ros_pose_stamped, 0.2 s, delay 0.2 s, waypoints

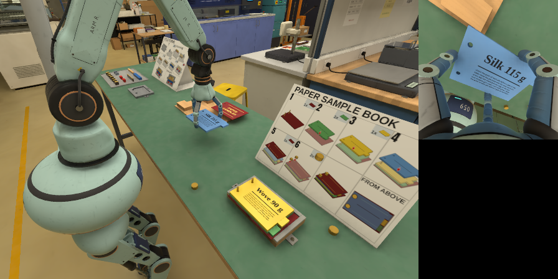R 396 67 102, 0 3 -100, 15 -99 -3, 116, tips 0 -66 147, 57 33 147, -58 32 147. Base. Camera 66 -624 527, 37 73 -58, 88 -47 -2
pose: {position: {x: 0.3958, y: 0.0669, z: 0.1025}, orientation: {x: -0.997, y: -0.077, z: -0.003, w: 0.014}}
gripper: {position: 0.1165}
thumb: {thumb_x: 0.0000, thumb_y: -0.0664, thumb_z: 0.1473}
index: {index_x: 0.0571, index_y: 0.0330, index_z: 0.1469}
middle: {middle_x: -0.0579, middle_y: 0.0325, middle_z: 0.1467}
base: {forward: 0.0000, left: 0.0000, turn_left: 0.000}

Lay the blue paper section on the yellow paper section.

pose: {position: {x: 0.3842, y: -0.0402, z: 0.1025}, orientation: {x: -0.995, y: -0.095, z: -0.001, w: 0.006}}
gripper: {position: 0.1020}
thumb: {thumb_x: 0.0000, thumb_y: -0.0599, thumb_z: 0.1482}
index: {index_x: 0.0435, index_y: 0.0282, index_z: 0.1479}
middle: {middle_x: -0.0430, middle_y: 0.0262, middle_z: 0.1477}
base: {forward: -0.0009, left: 0.0000, turn_left: 0.000}
